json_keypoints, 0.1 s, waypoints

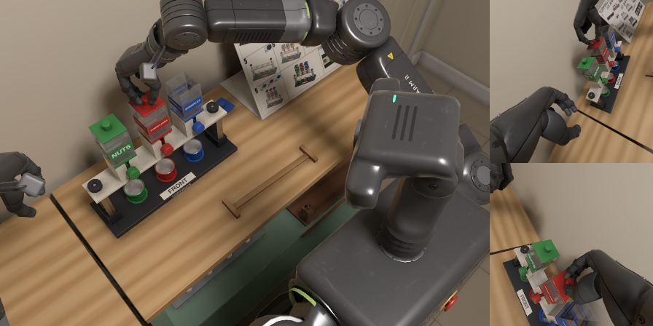R 553 116 299, 0 0 -100, 85 52 0, 9, tips 15 34 124, 24 56 125, 7 59 125, -10 43 56, -22 42 51. L 469 386 311, 0 0 -100, -84 55 0, 25, tips 15 -27 124, 24 -67 126, 6 -67 125, -10 -40 66, -21 -39 60. Base. Camera -15 331 905, 43 -36 -83, -65 -76 -1
{"right": {"points": [552.6, 116.8, 419.0, 540.6, 108.8, 299.0, 564.9, 123.7, 299.0], "thumb": [15.0, 34.3, 124.1], "index": [24.5, 56.5, 125.3], "middle": [6.9, 59.1, 125.2], "ring": [-10.1, 43.4, 55.8], "little": [-21.9, 41.9, 51.3]}, "left": {"points": [469.0, 386.0, 430.7, 449.9, 398.0, 310.7, 487.2, 373.5, 310.6], "thumb": [14.8, -27.2, 124.1], "index": [23.6, -66.6, 125.7], "middle": [6.3, -66.9, 125.2], "ring": [-9.7, -40.4, 65.8], "little": [-21.0, -38.8, 59.9]}, "base": [0.0, 0.0, 0.000]}

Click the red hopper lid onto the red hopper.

{"right": {"points": [553.7, 116.2, 419.1, 544.7, 111.0, 299.1, 561.8, 121.5, 299.1], "thumb": [16.6, 53.8, 117.2], "index": [22.3, 47.7, 122.1], "middle": [6.0, 48.8, 120.8], "ring": [-10.4, 42.8, 56.0], "little": [-21.2, 41.0, 52.0]}, "left": {"points": [469.6, 386.3, 430.1, 450.5, 398.2, 310.2, 487.8, 373.8, 310.1], "thumb": [14.7, -26.7, 124.1], "middle": [6.3, -66.6, 125.2], "ring": [-9.7, -40.6, 65.8], "little": [-20.8, -38.8, 59.9]}, "base": [0.0, -0.1, 0.000]}
